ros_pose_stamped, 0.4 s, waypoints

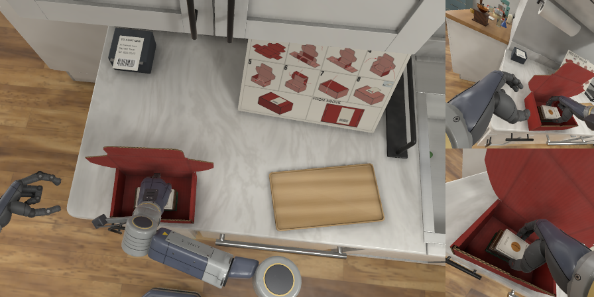R 540 8 969, 2 0 -100, 100 6 2, 51, tips 15 12 124, 24 78 125, 6 78 125, -10 42 56, -22 42 51. L 501 229 1080, 21 -86 -47, -96 -26 4, 52, tips 15 -13 124, 24 -80 125, 7 -81 125, -10 -40 66, -22 -39 59. Base. Camera 381 -195 1990, 30 3 -95, 11 -99 1
right_pose: {position: {x: 0.5404, y: 0.0077, z: 0.9688}, orientation: {x: 0.685, y: 0.729, z: 0.008, w: 0.006}}
right_gripper: {position: 0.0512}
right_thumb: {thumb_x: 0.0148, thumb_y: 0.0116, thumb_z: 0.1244}
right_index: {index_x: 0.0236, index_y: 0.0778, index_z: 0.1254}
right_middle: {middle_x: 0.0065, middle_y: 0.0778, middle_z: 0.1255}
right_ring: {ring_x: -0.0101, ring_y: 0.0421, ring_z: 0.0562}
right_little: {little_x: -0.0220, little_y: 0.0415, little_z: 0.0508}
left_pose: {position: {x: 0.5013, y: 0.2286, z: 1.0795}, orientation: {x: 0.687, y: -0.511, z: 0.399, w: 0.328}}
left_gripper: {position: 0.0522}
left_thumb: {thumb_x: 0.0150, thumb_y: -0.0134, thumb_z: 0.1244}
left_index: {index_x: 0.0239, index_y: -0.0804, index_z: 0.1253}
left_middle: {middle_x: 0.0068, middle_y: -0.0807, middle_z: 0.1253}
left_ring: {ring_x: -0.0100, ring_y: -0.0403, ring_z: 0.0657}
left_little: {little_x: -0.0218, little_y: -0.0386, little_z: 0.0594}
base: {forward: 0.0000, left: 0.0000, turn_left: 0.000}

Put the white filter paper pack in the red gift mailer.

right_pose: {position: {x: 0.5404, y: 0.0078, z: 0.9688}, orientation: {x: 0.685, y: 0.729, z: 0.008, w: 0.006}}
right_gripper: {position: 0.0592}
right_thumb: {thumb_x: 0.0147, thumb_y: 0.0065, thumb_z: 0.1245}
right_index: {index_x: 0.0237, index_y: 0.0824, index_z: 0.1255}
right_middle: {middle_x: 0.0065, middle_y: 0.0823, middle_z: 0.1257}
right_ring: {ring_x: -0.0106, ring_y: 0.0417, ring_z: 0.0568}
right_little: {little_x: -0.0215, little_y: 0.0416, little_z: 0.0511}
left_pose: {position: {x: 0.5013, y: 0.2285, z: 1.0796}, orientation: {x: 0.687, y: -0.511, z: 0.399, w: 0.328}}
left_gripper: {position: 0.0520}
left_thumb: {thumb_x: 0.0150, thumb_y: -0.0140, thumb_z: 0.1243}
left_index: {index_x: 0.0239, index_y: -0.0811, index_z: 0.1255}
left_middle: {middle_x: 0.0067, middle_y: -0.0808, middle_z: 0.1252}
left_ring: {ring_x: -0.0100, ring_y: -0.0403, ring_z: 0.0658}
left_little: {little_x: -0.0216, little_y: -0.0386, little_z: 0.0595}
base: {forward: 0.0000, left: -0.0001, turn_left: -0.001}
